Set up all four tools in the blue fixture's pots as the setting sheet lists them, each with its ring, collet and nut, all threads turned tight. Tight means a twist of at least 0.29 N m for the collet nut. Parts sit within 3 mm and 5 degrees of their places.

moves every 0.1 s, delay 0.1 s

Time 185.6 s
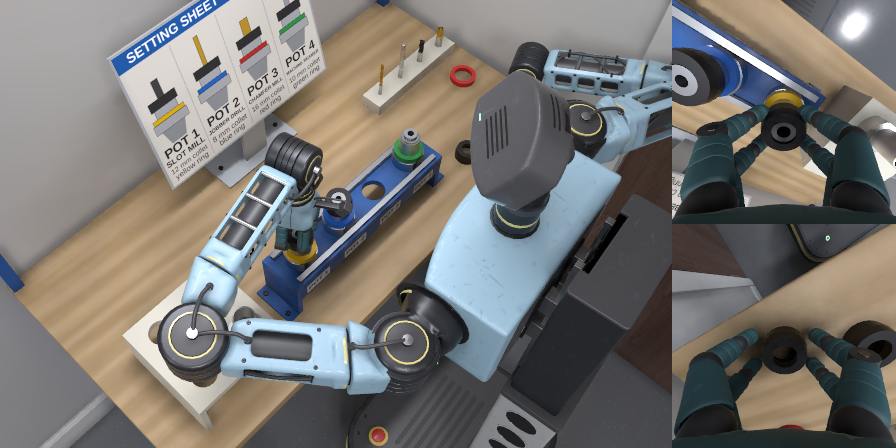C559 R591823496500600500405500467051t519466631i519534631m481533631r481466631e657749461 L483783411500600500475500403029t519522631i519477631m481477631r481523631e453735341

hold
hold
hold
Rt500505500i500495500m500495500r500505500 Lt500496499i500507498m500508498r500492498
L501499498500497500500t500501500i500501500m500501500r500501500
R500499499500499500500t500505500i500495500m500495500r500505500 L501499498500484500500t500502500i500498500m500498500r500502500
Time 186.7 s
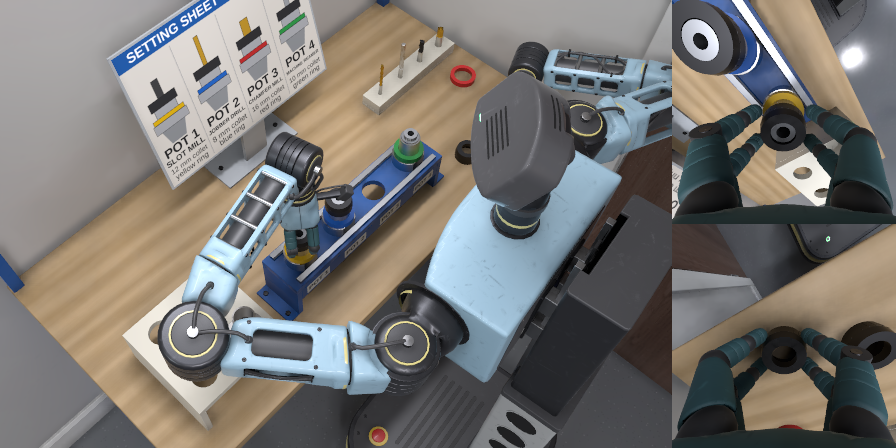C559 R591823496500600500406500466034t519475632i519525632m481526632r481475632e656749461 L483783411500600500526500404046t519531631i519468631m481469631r481532631e453735342

Rt500506498i500492498m500491498r500508498 L500500499500427500500
R500498499500499500500t500510496i500486495m500484495r500514495 L500499499500426500500e501492499
R500492498500497500500t500512496i500482494m500481494r500518494 L500499498501427500500
R500482498500493500500 L500499498501427500500
R498467497500480500500r500516495 L501500498501427500500
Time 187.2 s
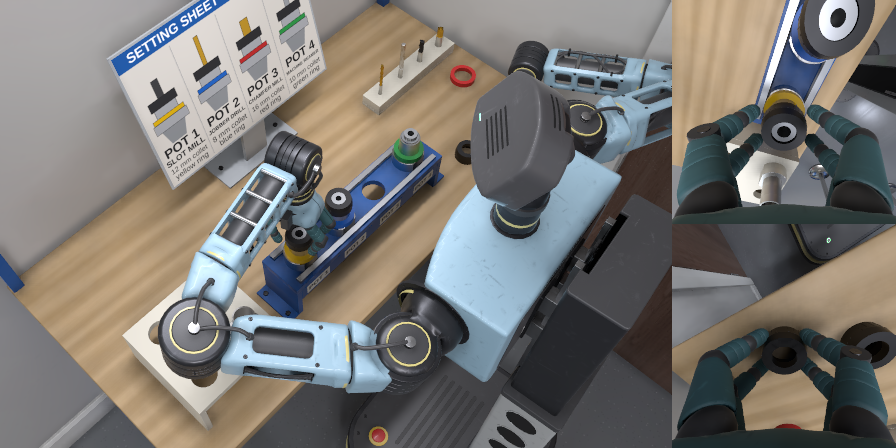C559 R591822496500600500407500464030t519477630i519524631m481524631r481477631e656749461 L483783411500600499596500472048t519532631i519468631m481468631r481532631e453732342

R495453496500466500500e502499497 L501500498500426500500
R488444493500454500500e499499504 L500500498500426500500
R482440490500447500500e494501513 L500500499500427500500
R475441486500443500500e488500524 L500499499500427500500
R469444483500441500500e483498533 L500499499500427500500
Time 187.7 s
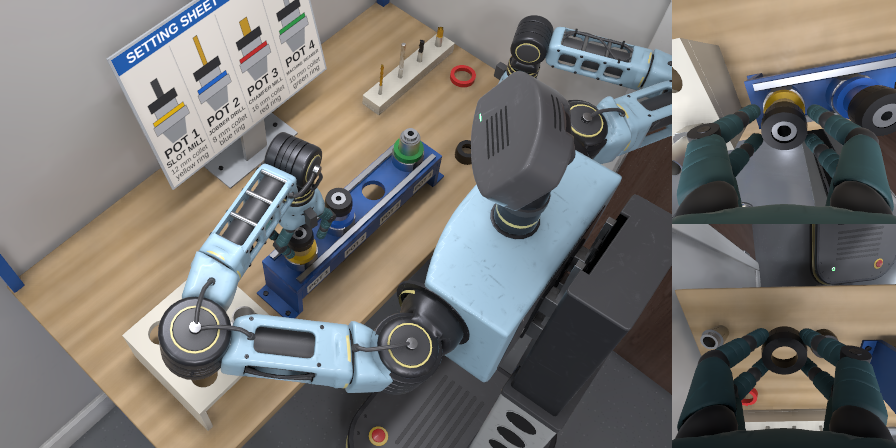C559 R587802494500600500437500422030t519477630i519523631m481524631r481477631e657749461 L483783411500600500574500567048t519532631i519468631m481468631r481532631e453730341

R463449479500441500500e475495542 L500500499500427500500
R458453477500441500500 L500500499500427500500
R455458474500441500500 L500499499500427500500
R452462473500441500500 L501499498500426500500e502491499
R449467471500442500500 L501499498500426500500
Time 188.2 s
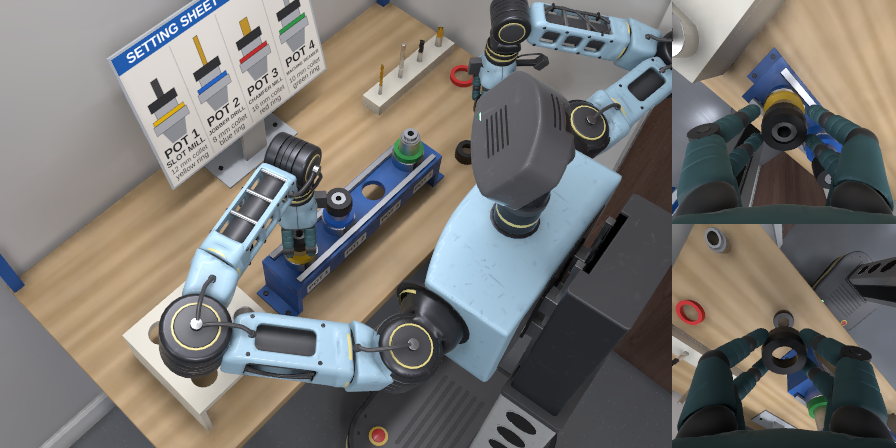C559 R571783486500600500513500401030t519477630i519523631m481524631r481477631e647746477 L483783411500600500482500598048t519532631i519468631m481468631r481532631e454728341

R447469470500442500500 L501499498500427500500
R445472469499442500500 L500500499500427500500
R444475469499442500500 L500500499500427500500e503490500
R446480470499444501500 L500500499500426500500
R449486471499447501500e437478518 L500499498500426500500
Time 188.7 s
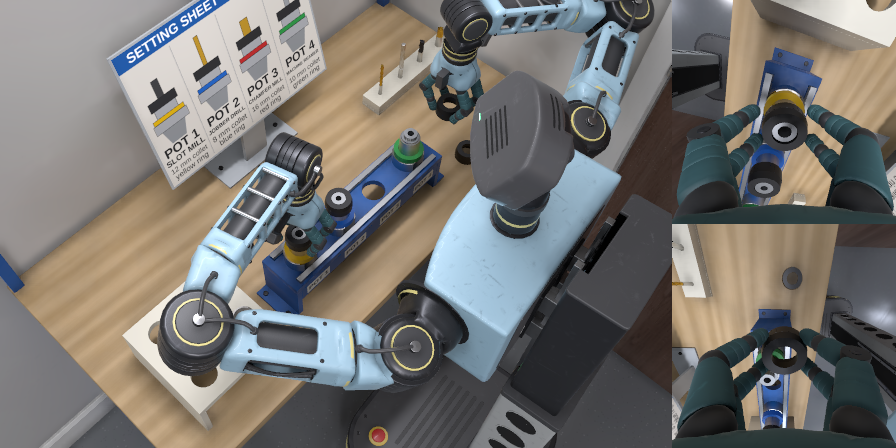C559 R550772475501600500580499440030t519477630i519523631m481524631r481477631e623736495 L483783411500600500407500536048t519532631i519468631m481468631r481532631e454724340

R456497474500453501500e445482511 L501499499500427500500
R465509479500459501500 L501499499500428500500
R477519486500471501500 L501500499500434500500
R489524492500483501500 L501499499500443500500
R496522496 L501500499500461500500
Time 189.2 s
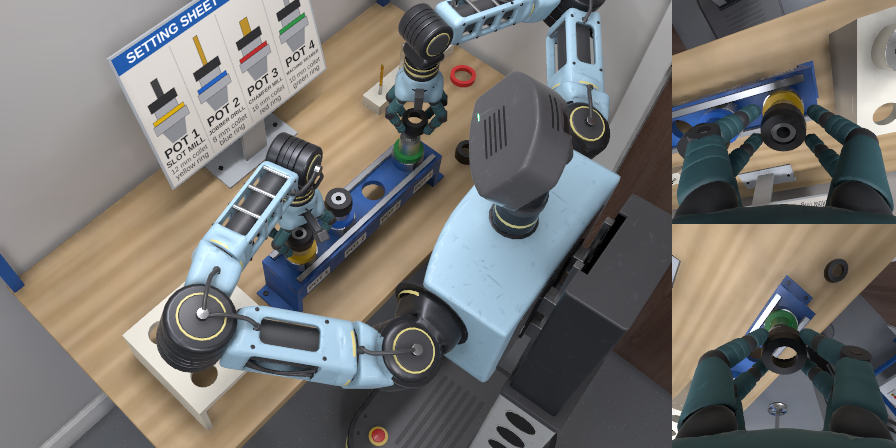C559 R535773467501600500600499494030t519477630i519523631m481524631r481477631e602730500 L483783411500600500418500442048t519532631i519468631m481468631r481532631e456721340

R499517498500497501500
R500510499
L500499499
hold
hold
